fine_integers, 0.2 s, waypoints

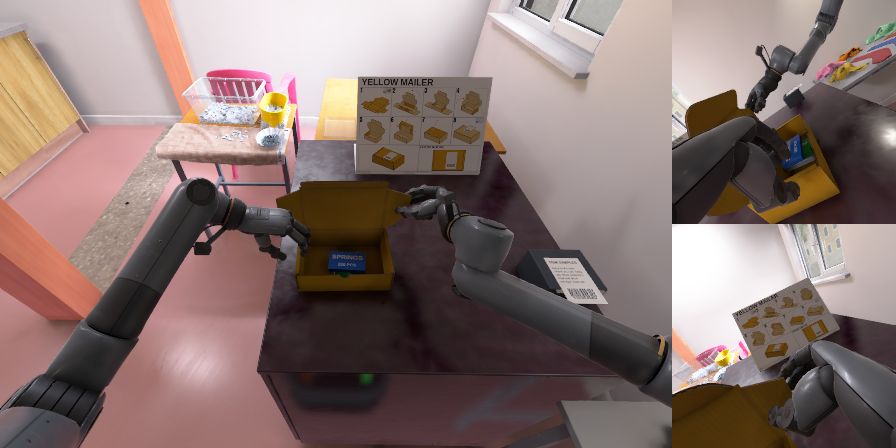R 637 -160 1019, 50 71 -50, 82 -58 0, 33, tips 16 22 123, 26 71 124, 6 71 124, -13 40 66. L 546 98 959, 0 -34 -94, -13 93 -33, 32, tips 17 -22 123, 26 -71 125, 6 -70 125, -13 -40 65. Base. Head 0 46. Camera 132 0 1476, 70 0 -72, 0 -100 0
63733,-15981,101868,-21123,-10921,-12207,3261,1639,2208,12327,2575,7128,12433,560,7111,12442,-1308,3990,6643,54574,9753,95913,1991,-30716,5316,3182,1663,-2232,12332,2570,-7091,12476,560,-7038,12491,-1315,-4022,6454,0,0,0,4,8015

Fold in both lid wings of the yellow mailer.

63690,-16049,101928,-21116,-10929,-12218,3267,1651,2219,12327,2630,7141,12406,560,7162,12399,-1329,4069,6591,54879,10864,96732,3534,-30106,6154,3221,1666,-2269,12335,2560,-7122,12474,560,-6990,12492,-1328,-3981,6608,-16,-1,2,-1,8015
